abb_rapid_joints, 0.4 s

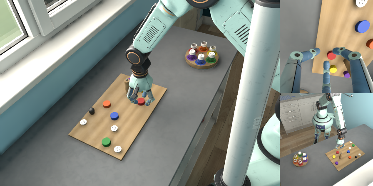R joints -37 41 101 -10 31 18, 383 313 74, 1 0 -100, 89 46 1, 39, tips 0 -27 147, 24 14 147, -24 14 147. Torso joints 278. Base. Camera -308 482 854, 68 -16 -72, -29 -96 -6
MoveAbsJ [-37.5,41.0,101.5,-9.8,31.4,18.2], vmax, fine, tool0;
g_MoveTo 39.0;
Set_thumb [0.0,-27.4,146.6];
Set_index [23.9,13.7,146.8];
Set_middle [-23.7,14.1,146.6];
Set_torso [278.4];
Set_base [0.0,0.0,0.0];

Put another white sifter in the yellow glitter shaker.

MoveAbsJ [-47.6,46.3,93.7,-10.1,34.6,41.3], vmax, fine, tool0;
g_MoveTo 39.1;
Set_thumb [0.0,-27.5,146.6];
Set_index [23.7,13.6,146.8];
Set_middle [-23.7,14.0,146.6];
Set_base [-0.1,-0.2,0.0];
